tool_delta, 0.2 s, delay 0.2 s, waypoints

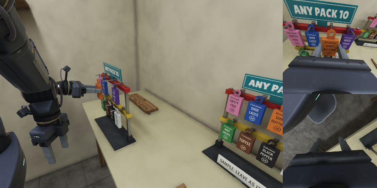R -285 362 382, -1 100 0, 10 0 99, 60. L -234 259 706, 82 26 51, 53 -1 -85, 50. Base. Camera 559, -1 38 92, 100 2 0

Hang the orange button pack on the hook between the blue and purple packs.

R499500500 L499502517500500500495 B500500500
